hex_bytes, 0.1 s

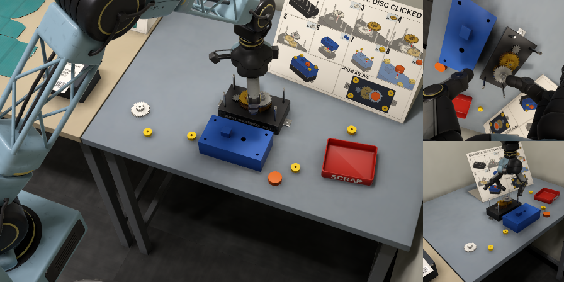R 31 1152 1004, 0 100 0, -4 0 100, 61, tips 0 -52 176, 30 124 157, 0 33 161, -30 121 160. Base. Camera 1291, -5 80 59, 100 6 0

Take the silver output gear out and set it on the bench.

7C683D7FD7FF7FB8F9B3D8008287BD800800800800800800800800800800800800
